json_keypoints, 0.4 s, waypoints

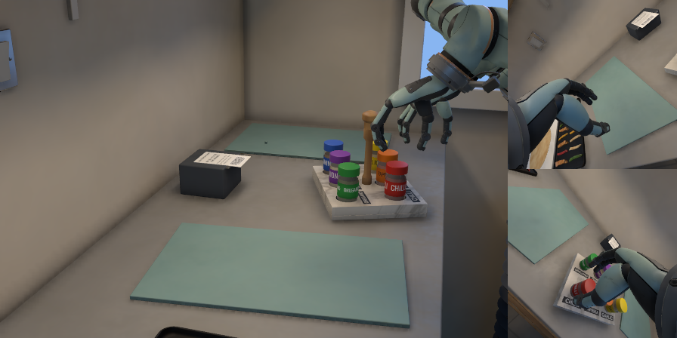R 444 -62 183, 0 -1 -100, 92 -39 0, 57, tips 12 4 104, 20 74 105, 5 74 105. L 583 121 239, 1 -1 -100, -97 26 -1, 47, tips 13 -10 104, 20 -69 105, 6 -69 106. Base. Camera 999 957 530, -19 -92 -35, -98 21 -1
{"right": {"points": [444.8, -60.5, 303.0, 408.9, -46.9, 182.9, 479.9, -76.8, 183.0], "thumb": [12.5, 4.1, 104.1], "index": [19.9, 73.9, 104.9], "middle": [4.9, 73.7, 105.2]}, "left": {"points": [581.4, 121.7, 359.4, 550.8, 129.7, 238.9, 615.1, 112.3, 239.8], "thumb": [12.6, -9.8, 104.4], "index": [20.5, -68.7, 105.1], "middle": [5.8, -69.4, 105.5]}, "base": [0.0, 0.0, 0.000]}

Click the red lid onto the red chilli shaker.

{"right": {"points": [435.8, -36.7, 316.5, 399.9, -22.5, 196.6, 470.6, -52.9, 196.5], "thumb": [12.6, 4.3, 104.2], "index": [20.0, 74.1, 104.9], "middle": [4.6, 73.6, 105.0]}, "left": {"points": [581.3, 122.2, 359.1, 550.7, 130.3, 238.6, 615.3, 112.8, 239.6], "thumb": [12.6, -9.7, 104.4], "index": [20.4, -68.4, 105.1], "middle": [5.8, -69.8, 105.5]}, "base": [0.0, 0.1, 0.000]}
